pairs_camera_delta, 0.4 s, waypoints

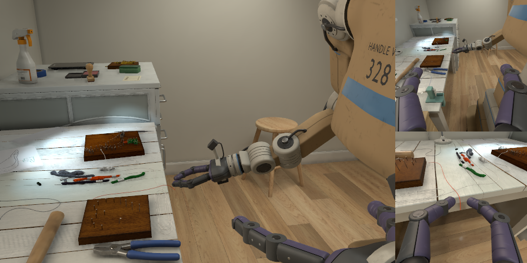R -53 136 978, -95 28 17, 8 -30 95, 18, tips 0 -18 146, 0 17 147. L 117 88 356, -17 -15 97, 98 -7 16, 126, tips 0 75 146, 0 -74 147. Camera 1210, 0 -95 -32

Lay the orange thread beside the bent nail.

R: position x=+3 y=+1 z=+0 rotation rx=+1.9 ry=-4.1 rz=+2.8 grip=+1 thumb thumb_x=+0 thumb_y=+0 thumb_z=-1 index index_x=+0 index_y=+0 index_z=+0 | L: position x=+0 y=+0 z=+0
